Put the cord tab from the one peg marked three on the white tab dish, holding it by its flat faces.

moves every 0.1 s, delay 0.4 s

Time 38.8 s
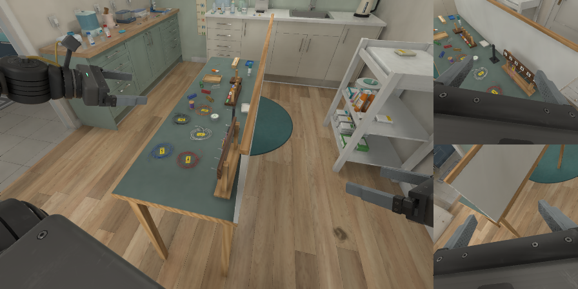C543 R576581312455550574589516543110e651573227 L450565376576536554553513416110e364579305 E528543

hold
R500498500 L500498500
R500492500e500492500 L500493500e500492500
R500485500e500485500 L500485500e500485500
R500477500e500478500 L500477499e500478500
R500473499e500474501 L500472499e500474502
R500472499e500473501 L500472499e500473501
R500475500e500475500 L500475500e500475501
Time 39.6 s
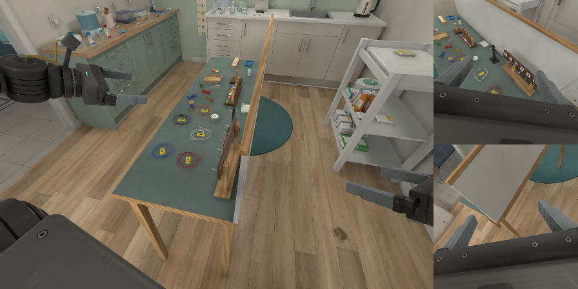C543 R576581312455550574589516543110e651573227 L450564376576536554553513416110e364580305 E528543

R500475500e500475500 L500476500e500476500
R500475500e500476500 L500475500e500476500
R500475500e500476500 L500475500e500475500
R500476500e500476500 L500476500e500476500
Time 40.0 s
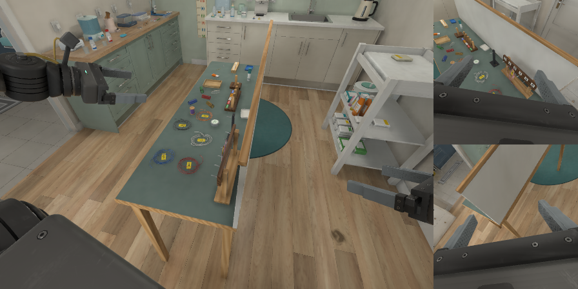C543 R576580312455550574589516543110e651573228 L450563376576536554553513416110e364579306 E528543

R500476500e500476500 L500476500e500476500
R500480500e500479498 L500479500e500479499
R500486500e500484497 L500485500e500483498
Re499493499
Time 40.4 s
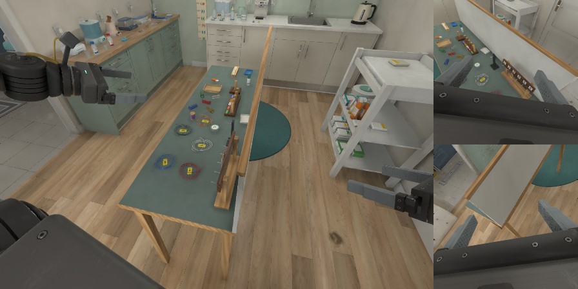C543 R576579312455550574589516543110e651573228 L450563376576536554553513416110e364579306 E528543

hold
R500500500
hold
hold
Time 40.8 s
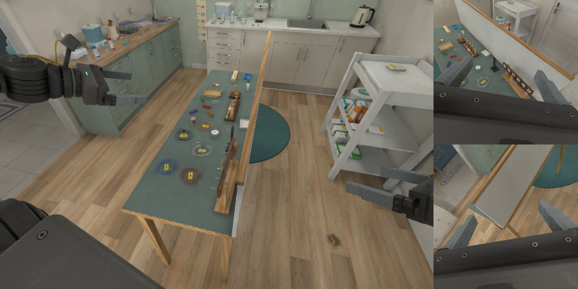C543 R576581312455550574589516543110e651573227 L450565376576536554553513416110e364579305 E528543

hold
B500500501
B501500505
B502500511
B503500517
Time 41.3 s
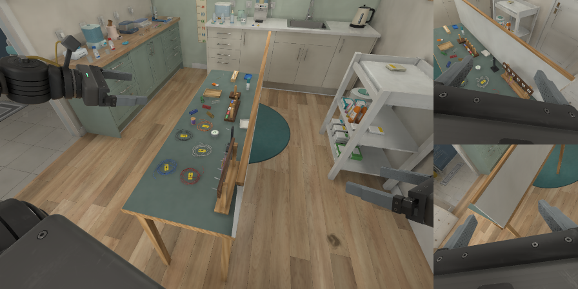C543 R576581312455550574589516543110e651573227 L450565376576536554553513416110e364579305 E528543

B504500522
L499500500 B506500528
B507500534
B508500539
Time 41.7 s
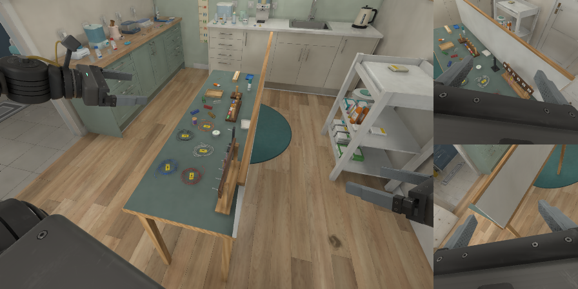C543 R576581312455550574589516543110e651573227 L450565376576536554553513416110e364579305 E528543

R499500501 B508500544
L499500500 B509500548
B510501554
B511501558
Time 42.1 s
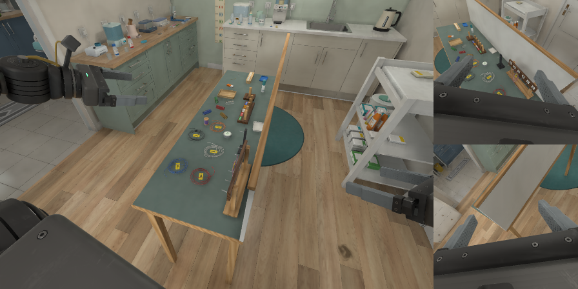C543 R576581312455550574589516543110e651573227 L450565376576536554553513416110e364579305 E528543

B512501564
L499500500 B513501566
B514501571
B515501574
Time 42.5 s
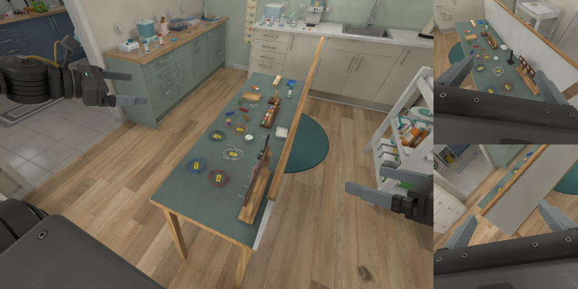C543 R576581312455550574589516543110e651573228 L449565376576536554553513416110e364579305 E528543

B515501578
B516501581
R499499500 B516501584
B517501585
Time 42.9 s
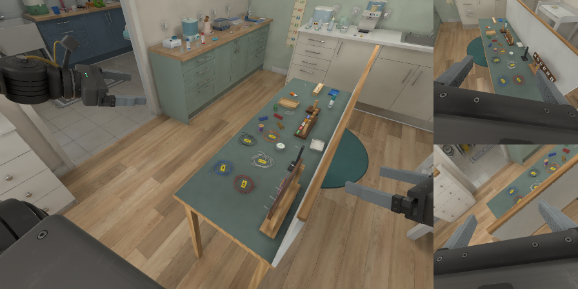C543 R576581312455550574589516543110e651573228 L449565376576536554553513416110e364579305 E528543

B517501586
L499499499 B517502590
B517502591
R499500500 B518502590
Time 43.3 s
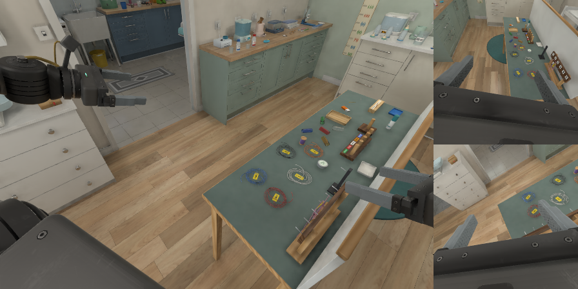C543 R576581312455550574589516543110e651573233 L449565376576536554553513416110e361579302 E528543

B518502590
B518502592
B517502590
B518502591
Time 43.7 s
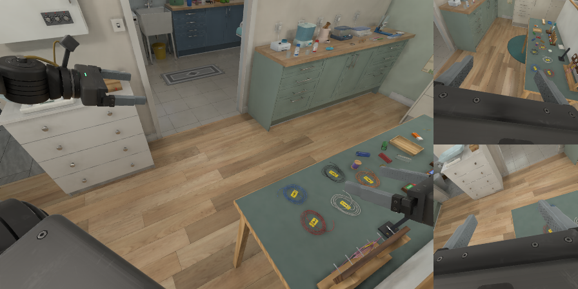C543 R576581312455550574589516543110e651573228 L449565376576536554553513416110e363579305 E528543

B517502588
B517502587
L500500500 B516502585
B516502585
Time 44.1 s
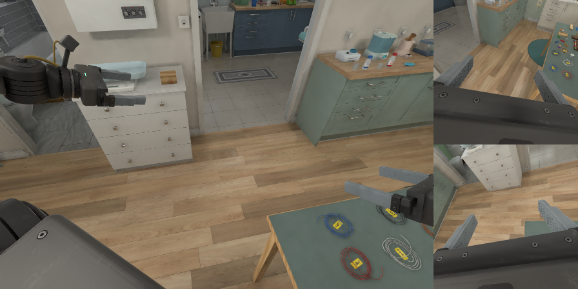C543 R576581312455550574589516543110e651573234 L449565376576536554553513416110e361579301 E528543

B516502581
B515502578
B514502575
B514502573
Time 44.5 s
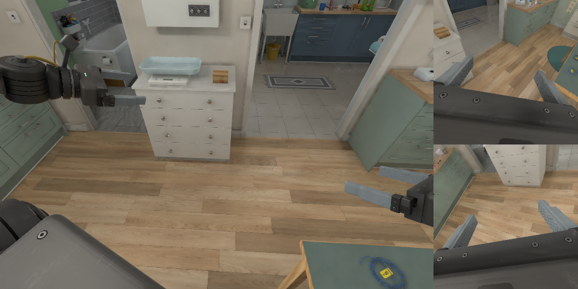C543 R576581312455550574589516543110e651573228 L449565376576536554553513416110e364579305 E528543

B514502568
B513501564
L501500500 B511501560
R501500499 B510501556
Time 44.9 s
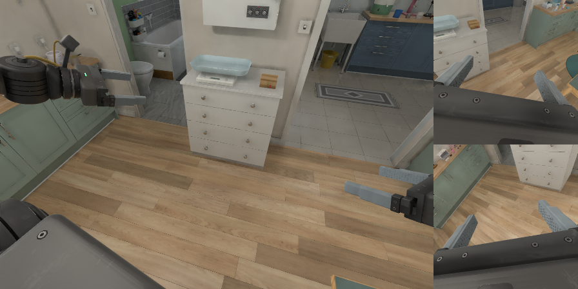C543 R576581312455550574589516543110e651573228 L449565376576536554553513416110e364579305 E528543

B509501553
R500499498 L500499499 B509501548
B508501542
B507501536
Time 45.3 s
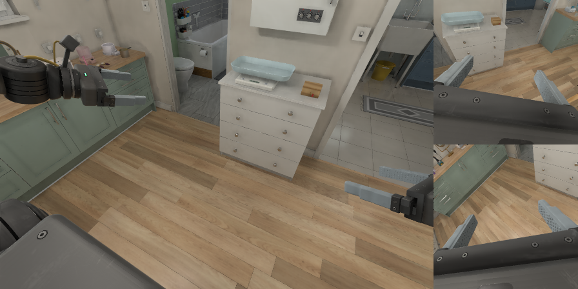C543 R576581312455550574589516543110e651573228 L449565376576536554553513416110e364579305 E528543

L502500500 B506501532
R501500499 B505501527
B503501521
B502501515
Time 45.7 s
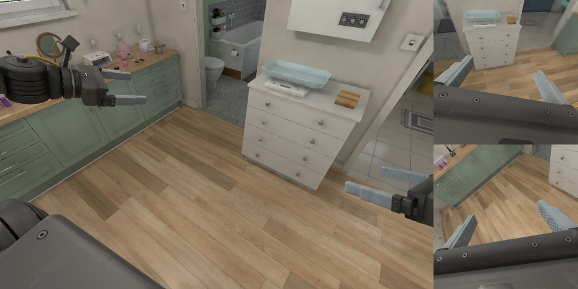C543 R576581312455550574589516543110e651573228 L449565376576536554553513416110e364579305 E528543

R501500498 L501500500 B501501509
hold
L501500500
hold
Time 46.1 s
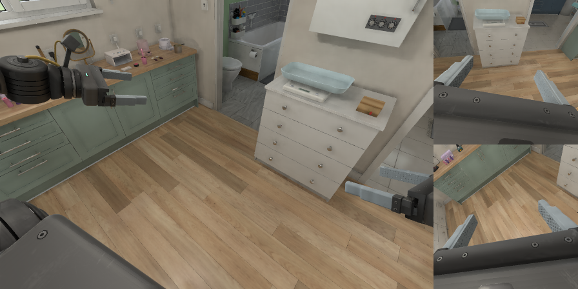C543 R576581312455550574589516543110e651573227 L450565376576536554553513416110e364579305 E528543

hold
hold
hold
hold
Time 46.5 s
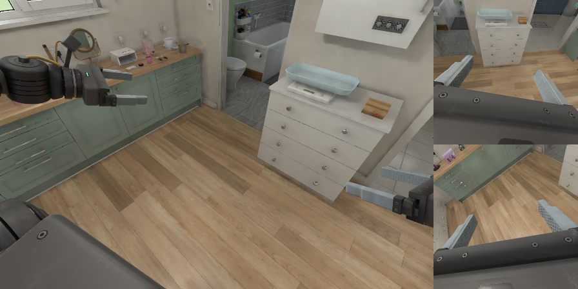C543 R576581312455550574589516543110e651573227 L450565376576536554553513416110e364579305 E528543

hold
B500500500 E496500
E479502
E450506
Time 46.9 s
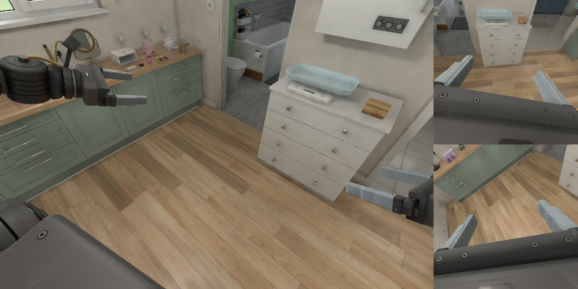C543 R576581312455550574589516543110e651573227 L450565376576536554553513416110e364579305 E528543

E415510
E384513
E362515
E353516
E359515
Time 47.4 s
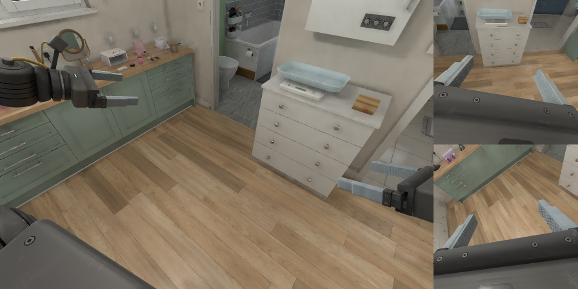C543 R571581317450550571586516549110e651573237 L440565372572536559559513420110e359579296 E524544

E377513
E408510
E444506
hold
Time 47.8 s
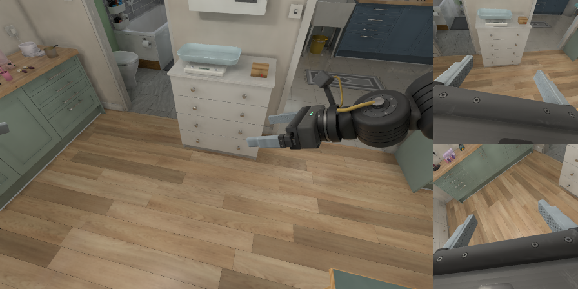C546 R519580340422550537550516585110e628571311 L378563324534536587590513459110e345578218 E494547

hold
hold
hold
hold
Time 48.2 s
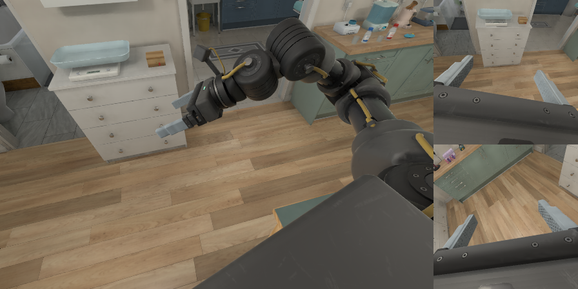C549 R471579338413550500509516598110e582571358 L350563263493536593599513502110e366577153 E469550

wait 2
B504500497
B510500492
B518500485
B525499477
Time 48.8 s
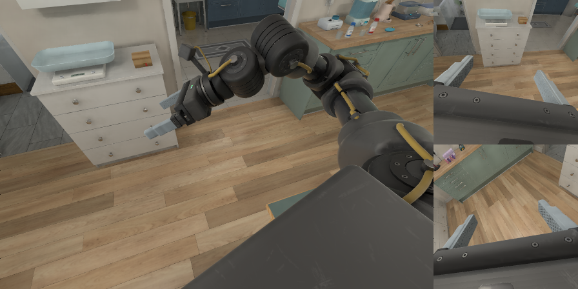C549 R467579337413550497505516599110e577571361 L349563258490536593599513506110e369577148 E467550

R499502504 L498501505 B532499470
B538498464
L501500503 B544498460
B550497456
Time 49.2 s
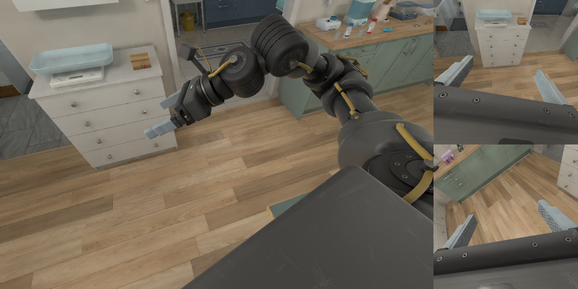C549 R467579337413550497505515599110e577571362 L349562258490536593599513506110e370577147 E467550

B556497454
B561496450
B564496448
L500500503 B568495446
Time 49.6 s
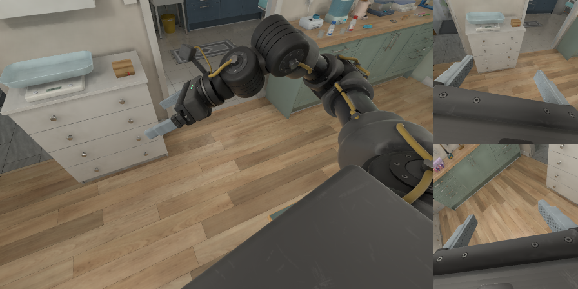C549 R467579337413550497505516599110e577571360 L349562258490536593599513506110e371577145 E467550

R502500501 B572495445
B575495443
B576495444
B577495442
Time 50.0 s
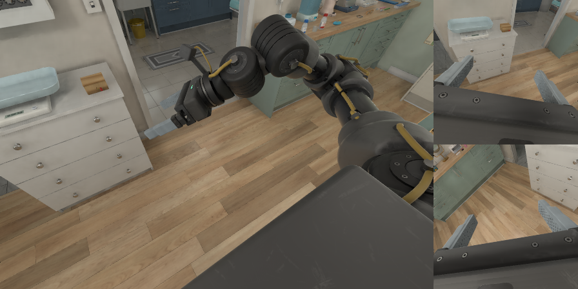C549 R467579337413550497505516599110e577571360 L349563258490536593599513506110e373577143 E467550

B577495442
B576495443
B576495443
B575495444
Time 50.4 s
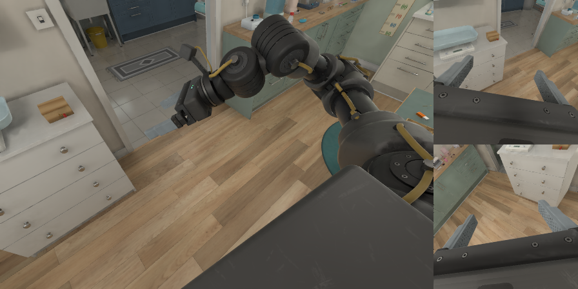C549 R467579337413550497505516599110e577571360 L349563258490536593599513506110e373576142 E467550

R501500501 B572496447
B569496449
B564496452
B561496454
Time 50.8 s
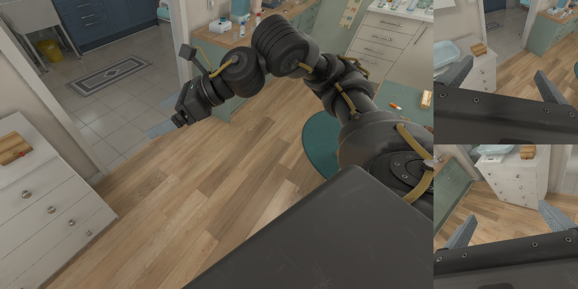C549 R467579337413550497505516599110e577571360 L349563258490536593599513506110e373576142 E467550

B556497460
L502499498 B551498464
B545498468
B539498472
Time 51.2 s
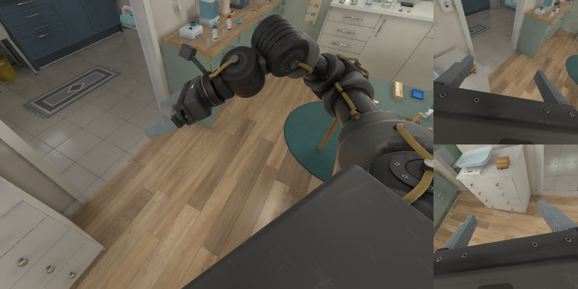C549 R467579337413550497505516599110e578570359 L349563258490536593599513506110e373576143 E467550

R501499498 B532498477
R501499498 B525499484
L502499496 B519499490
L501499496 B512499494
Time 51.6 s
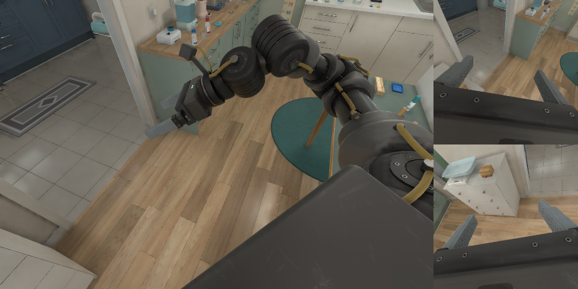C549 R467579337413550497505516599110e577570360 L349563258490536593599513506110e372576144 E467550

hold
hold
hold
hold
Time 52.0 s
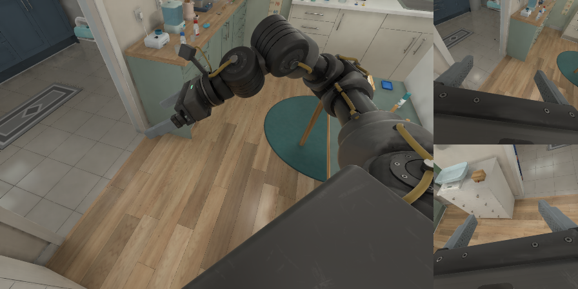C549 R467579337413550497505516599110e577570360 L349563257490536593599513506110e370577147 E467550

hold
hold
hold
hold
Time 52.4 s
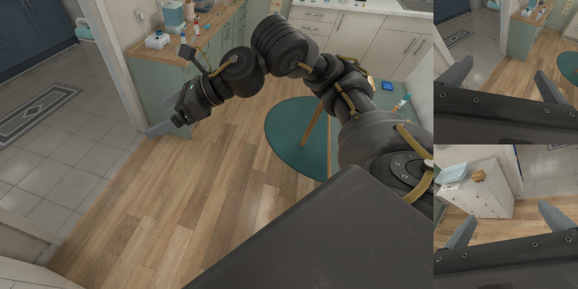C549 R467579337413550497505516599110e577571362 L349562258490536593599513506110e369577149 E467550

hold
hold
hold
B501500499
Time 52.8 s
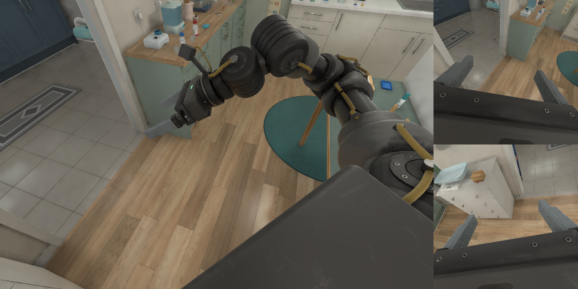C549 R467579337413550497505516599110e577570361 L349563258490536593599513506110e369577148 E467550

B504500494
B508500489
B512500483
B516500480
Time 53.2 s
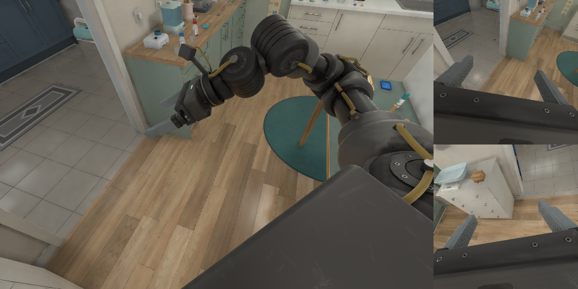C549 R467579337413550497505516599110e577571361 L349563258490536593599513506110e369577148 E467550

B520500474
L500500502 B524500469
L500500502 B528499463
R501500501 B531499459
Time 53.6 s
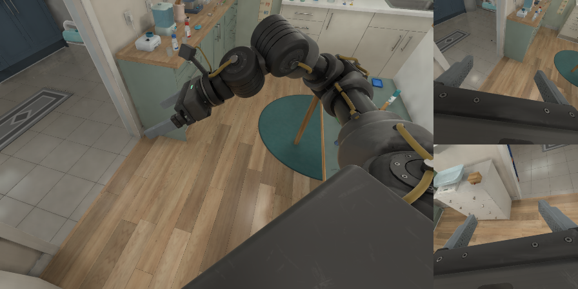C549 R467579337413550497505516599110e576571362 L349562258490536593599513506110e370577147 E467550

B535499454
B539499449
R500501502 L500500502 B541499443
B544498438
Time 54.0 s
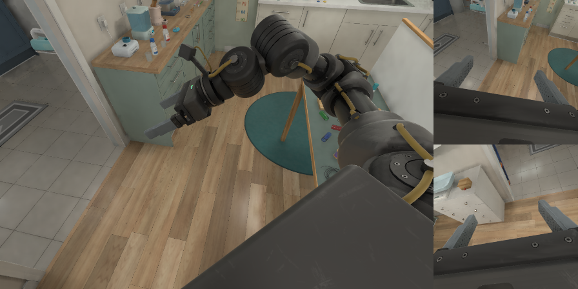C549 R467579337413550497505515599110e576571362 L349563258490536593599513506110e372577145 E467550

R501500501 B547498431
L501500502 B549497428
B552497424
B554497421
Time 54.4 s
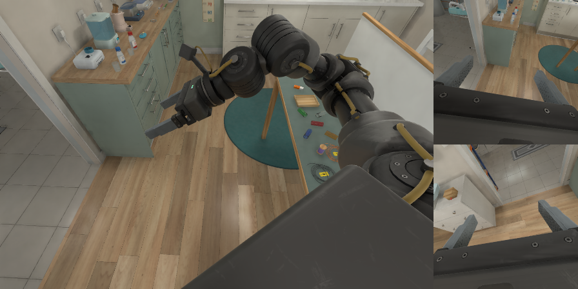C549 R467579337413550497505516599110e576570361 L349563258490536593599513506110e372577143 E467550

B556496417
L501500502 B557496414
R502500501 B559495412
B560495412
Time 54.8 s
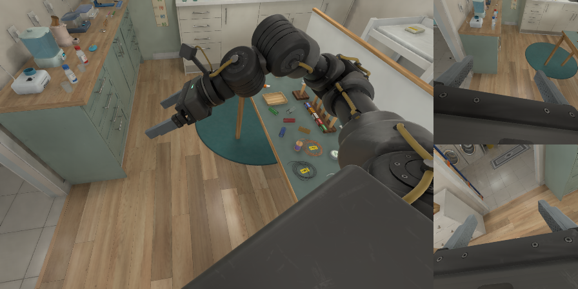C549 R467579337413550497505516599110e576570361 L349563258490536593599513506110e373576142 E467550

B560495411
R502500500 B561495411
B562495409
B562495409
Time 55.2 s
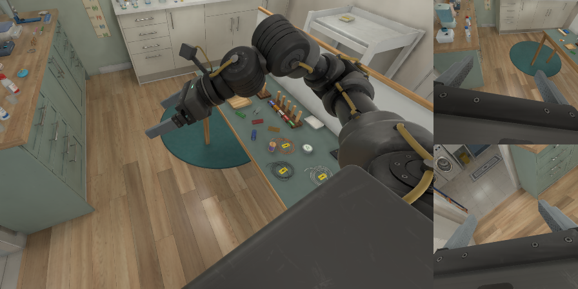C549 R468579337413550497506516599110e575570361 L349563258490536593599513506110e374576141 E467550

B560495411
B560495410
B559495412
B559495414
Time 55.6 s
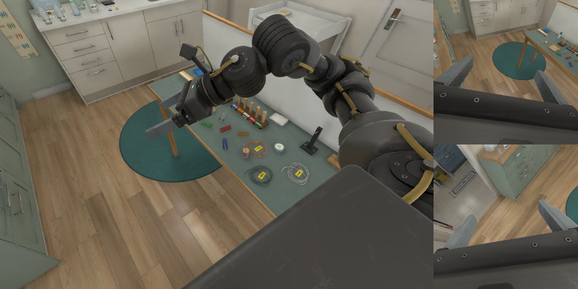C549 R468579337413550497505516599110e576570361 L349563258490536593599513506110e374576142 E467550

B557495417
L501499500 B555495420
B553495423
B551496427
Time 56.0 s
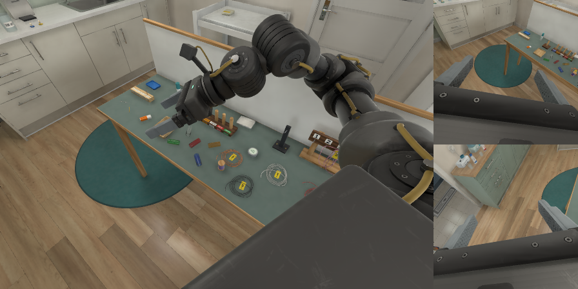C549 R468579337413550497505516599110e576570361 L349563258490536593599513506110e374576141 E467550

B548496431
B546496435
B543496438
R500500500 B540497446
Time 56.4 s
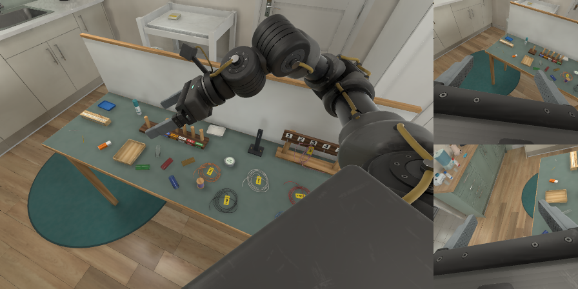C549 R468579337413550497505516599110e576570360 L349563258490536593599513506110e373576142 E467550

L501499498 B537497450
B534498456
B530498461
B526498468
